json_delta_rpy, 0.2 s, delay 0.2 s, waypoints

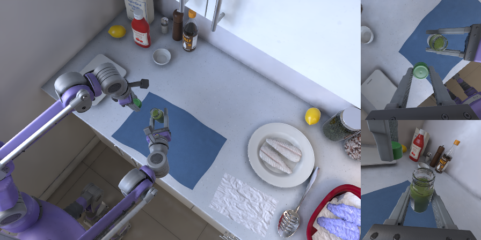R 536 -78 110, 74 57 -35, 67 -69 28, 42. L 493 -5 177, 22 -8 -97, -63 -77 -8, 38. Camera 225 -373 1108, 31 20 -93, 59 -81 3

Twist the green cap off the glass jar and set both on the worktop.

{"right": {"position": {"x": 60.1, "y": -68.0, "z": 0.0}, "rotation": {"roll": 2.6, "pitch": 4.3, "yaw": -8.8}, "grip": 0.40}, "left": {"position": {"x": 9.7, "y": 76.7, "z": -61.7}, "rotation": {"roll": 3.2, "pitch": 8.5, "yaw": 7.8}, "grip": 0.35}}
